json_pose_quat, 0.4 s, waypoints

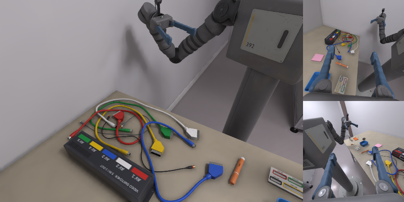R 339 -222 360, -8 98 -20, 100 6 -8, 124. L 301 318 332, 45 -84 -29, -86 -49 10, 124. Camera 827 320 579, -41 -67 -62, -85 53 -1
{"right": {"position": [0.339, -0.222, 0.360], "rotation": [0.481, -0.548, -0.547, -0.411], "gripper": 0.124}, "left": {"position": [0.301, 0.318, 0.332], "rotation": [0.334, 0.711, -0.376, 0.492], "gripper": 0.124}}

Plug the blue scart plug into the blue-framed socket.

{"right": {"position": [0.358, -0.169, 0.342], "rotation": [0.515, -0.715, -0.418, -0.221]}}
